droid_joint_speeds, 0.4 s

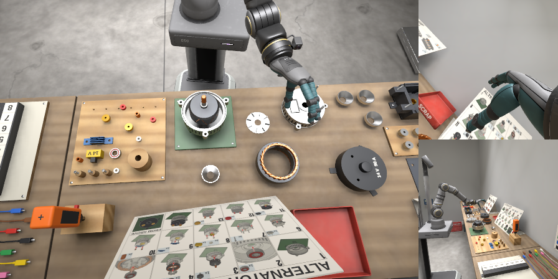R joints -30 13 1 119 13 -35 -10, 543 274 253, 66 28 -70, 64 28 72, 81, tips 13 -10 103, 18 90 104, 4 89 105. Torso joints 570. Base. Camera 784 94 674, -35 -2 -94, -9 100 1

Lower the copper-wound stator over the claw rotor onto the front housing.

[0.02, 0.40, 0.03, 0.07, -0.11, -0.46, 0.13, 0.32, 0.000, 0.040, 0.003, 0.000, -0.048, 0.002, 0.000, -0.039, -0.001, 0.000, 0.000, 0.000, 0.000]
